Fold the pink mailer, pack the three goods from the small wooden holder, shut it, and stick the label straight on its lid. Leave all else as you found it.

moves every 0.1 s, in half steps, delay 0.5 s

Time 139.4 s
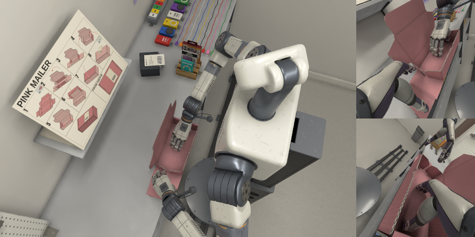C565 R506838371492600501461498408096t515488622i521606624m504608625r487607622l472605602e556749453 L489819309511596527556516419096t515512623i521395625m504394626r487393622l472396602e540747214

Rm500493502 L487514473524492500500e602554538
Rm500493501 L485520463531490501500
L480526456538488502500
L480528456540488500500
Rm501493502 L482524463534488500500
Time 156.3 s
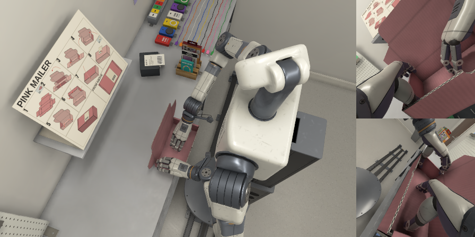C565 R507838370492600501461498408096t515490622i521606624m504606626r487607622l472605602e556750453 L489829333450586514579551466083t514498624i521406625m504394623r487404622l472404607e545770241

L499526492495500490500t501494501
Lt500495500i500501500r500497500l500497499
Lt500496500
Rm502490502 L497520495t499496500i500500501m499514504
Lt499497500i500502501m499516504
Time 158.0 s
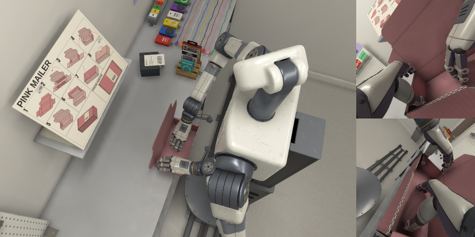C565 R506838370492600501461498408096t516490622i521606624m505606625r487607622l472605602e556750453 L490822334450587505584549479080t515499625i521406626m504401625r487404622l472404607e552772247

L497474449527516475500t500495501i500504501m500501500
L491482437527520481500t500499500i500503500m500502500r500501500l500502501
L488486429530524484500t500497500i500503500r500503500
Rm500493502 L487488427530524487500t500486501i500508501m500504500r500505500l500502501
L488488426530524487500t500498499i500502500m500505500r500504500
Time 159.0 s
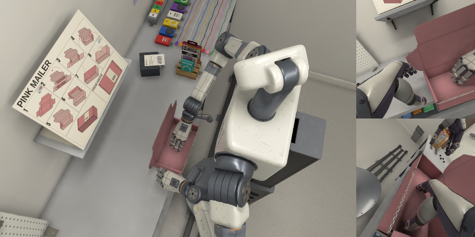C565 R506838371492600501461497408096t515490622i521606624m504606626r487607622l472605602e557750453 L492808315494590544593521470069t515493626i521411626m504408625r487408622l472407608e537743211

Rm501494502 L498500496
hold
hold
hold
hold
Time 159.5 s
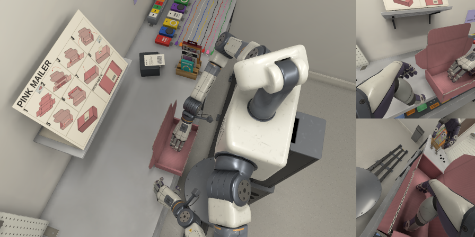C565 R507838371492600501461498408096t515490622i521606624m504606625r487607622l472605602e556750453 L491806306506582556590519462067t515493625i521411626m504411625r487410622l472408608e536730204

hold
hold
hold
Rm500495502
hold
hold
Rt500502500
hold
Rm501496501
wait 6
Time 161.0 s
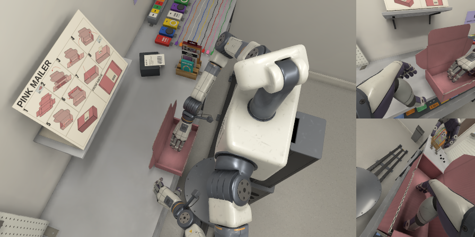C565 R507838371492600501461498408096t515491622i521606624m504606625r487607622l472605602e556750453 L491806305506582556590519462071t515496624i521410625m504411625r487410622l472408608e537730204

hold
hold
Rm501495502
hold
hold
Rm500495502
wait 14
R490504494507500501500
R474490478510500506500
R453488454515500513500t500499501m500496502
R439494442515500516500t500497501m500500501
R446512453512500513500t500496500m500504499
R458524482
R448524505
R429522520503498500500m499506499
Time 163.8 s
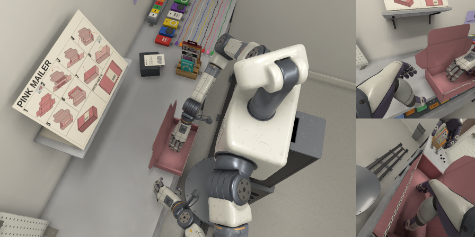C565 R503837367488599506461501408096t515491623i521606624m504602627r487607622l472605602e556753450 L491806306506582556590519462071t515496624i521410625m504411625r487410622l472408608e537730204

R408520526m498506500
R404518528
R404516528m497502501
R410514527i499497501m498499502
R425514525
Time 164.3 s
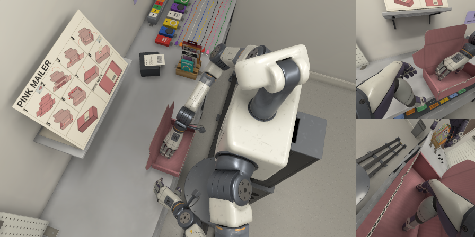C565 R490838362481598508462501407096t515487623i521607624m506605624r487607622l472605602e548758443 L492806306506582556590520462071t515496624i521410625m504411625r487410622l472408608e537730204

R442514521m498497502e449480482
R464516517i499496501e466486487
R480516514m498496502e479494490
Ri500496501m498496502e494502492
Rt500501500m498495502
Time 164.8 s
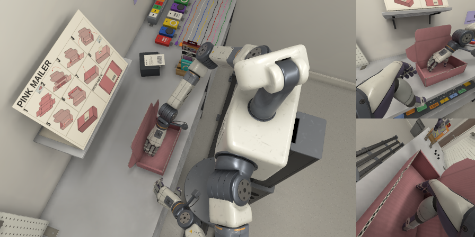C565 R469838365480598508463500407096t515488623i521608623m504610624r487607622l472605602e532752440 L491806306506582556590520462071t515496624i521410625m504411625r487410622l472408608e537730204

R498516511507502495500i500496502
Rm498494502
hold
hold
Rm499493502
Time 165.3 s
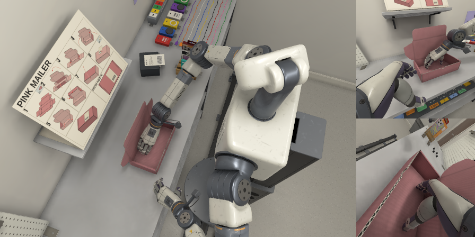C565 R465838366480598508463500407096t515488623i521606624m504609625r487607622l472605602e528749439 L491806306506582556590520462071t515496624i521410625m504411625r487410622l472408608e537730204

Ri501497501
Rt500499500m499493502 L494502500
Rm499492502 L490502499
L483506496497500500500
Rm498492502 L473508495495498503500e490506502
Ri501498500m498491502 L463512491492496506500e492510503
L451514489491494508500e492514506
L441516483489494509500e486514507
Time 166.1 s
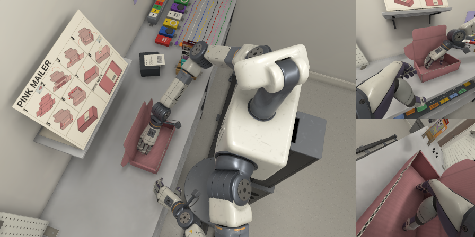C565 R464838366480598508463500407096t515487623i521605624m504608625r487607622l472605602e527749439 L491806305506582556590520462071t515496624i521410625m504411625r487410622l472408608e537730204

Ri500496501m500493502 L431516479486492509500e482516508
Ri499493502m501494502 L423516478484492510500e479520509
Ri499491503m502495502l499500500 L415516476481492510500e475520510
Ri499490503 L410518472481492510500e471522512
Rm503496501l499500500 L404516470479492509500e470520513
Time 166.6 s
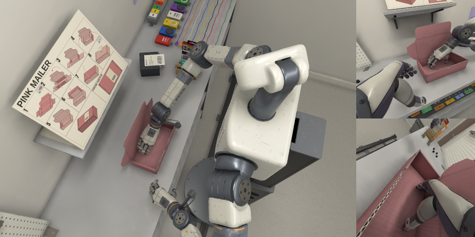C565 R464838366480598508463500407096t515487623i522606624m502606625r487607622l472605602e527749438 L483808303501585552591521463071t515496624i521410625m504411625r487410622l472408608e534732205

Ri499491502m503497501 L403514468479492506500e466522515
Ri499490502 L404510470479494503500e464520517
Rm503498500l498501499 L412510471482496500500e463518515
Ri499489502m503499500 L417510473483496496500e461518517
Ri500488503m503500500 L430514476485498490500e463518518
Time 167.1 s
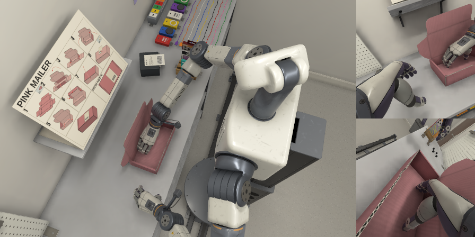C565 R464837366480598508463500407096t515487623i521603625m502604626r487607622l473604602e527749439 L464812297491591540591524466071t515496624i521410625m504411625r487410622l472408608e528736207

Rl497503499 L444516483488500484500e463516518
Rm502501500 L458518487491502479500e464512517
Ri501490502l497503498 L464514493496504478500e464510517
Ri502490502m501502500 L469508499500508479500e464508517
Rl497500500 L471502506503510479500e464506517
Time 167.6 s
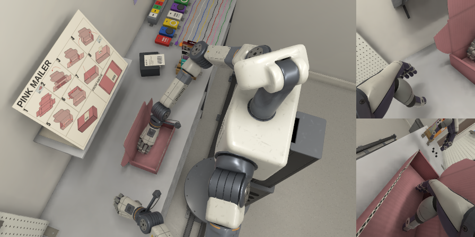C565 R464837366480598508463500407096t515487623i519601625m504603626r487607622l473602603e527749439 L444815289490596525592519467071t515496624i521410625m504411625r487410622l472408608e519740211

Rm501502500l497501500 L478498513508512478500e464504517
L484496518511514478500e466502515
Rm500503499l497500500 L492494522517514478500
Ri503489502l496501499 L496492526518514479500
L500490527521514479500e474500512
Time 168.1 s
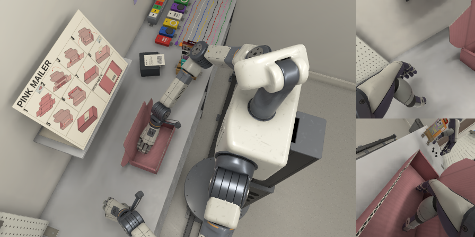C565 R464837366480598508463500407096t515487623i520602625m505604626r487607622l473604602e527749439 L435818287506598521593502463071t515496624i521410625m504411625r487410622l472408608e510743215

Rm499500500l496501500 L501486530521514482500e474500512
Ri503488503 L499480528524512484500e477498512
Ri504489503l496500500 L498476527525510487500e481498510
L493474526525510490500e481498510
L492474525524508491500e482498508
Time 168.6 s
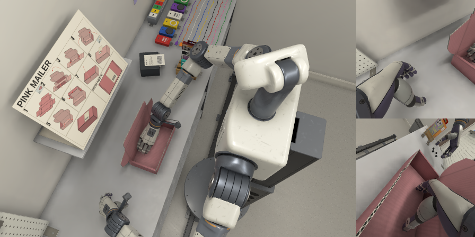C565 R464837366480598508463500407096t515487623i519602625m505607625r487607622l473604602e527749439 L434816292526592530587491452071t515496624i521410625m504411625r487410622l472408608e503743218

Rl495502498 L489472522521508494500e483498507
Ri505490502l495503498 L490474518520506496500e486498507
L488478514518504497500e489498506
Rl496498502 L489480512515504498500e490498505
Rl496496503 L491484508511502499500e492498503
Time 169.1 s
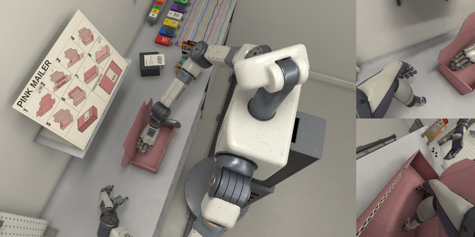C565 R464837366480598508463500407096t515487623i520601625m504607625r487607622l472604602e527749439 L434810298539582543581492442071t515496624i521410625m504411625r487410622l472408608e498743221

Rl496495503 L493490508507502498500e496500502
Ri505489502l495497502 L495496503e499500502
Rl495496502 Le499500502
Ri505489503l495495502 L497500500500500500500
Ri505490502l495493503
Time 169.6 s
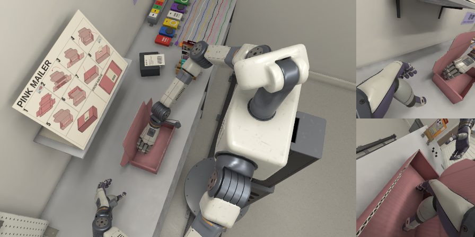C565 R464837366480598508463500407096t515487623i520602625m504607625r487607622l472605601e527749439 L433804303543573553579499438071t515496624i521410625m504411625r487410622l472408608e495742222

Rl495495503
Ri505491502l495495503 L497502503t500497500i500502500m500502500r500501500l500502501
Rl496494503 L482508521t500495500m500501500r500503500
Rl496491504 L461514551500500497500t500498500i500501500r500501500
L441520576498500496500t500496500i500502500m500501500r500504500l500504500
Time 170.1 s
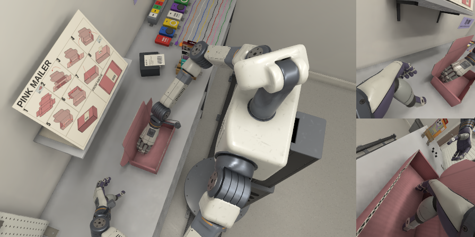C565 R464837366480598508463500407096t515487623i520600626m504607625r487607622l473602603e527749439 L432803303543572554578500438071t515496624i521410625m504411625r487410622l472408608e495742222

Rl495493503 L436522585498500496500t500486500i500507500m500505500r500505500l500505500
L449520589501500493500t500496500i500505500
Rl494496501 L472516593505500491500t500495500m500502500
Rl494497501 L501512594509498489500t500504500m499502500
L524506588512498489500e497522537
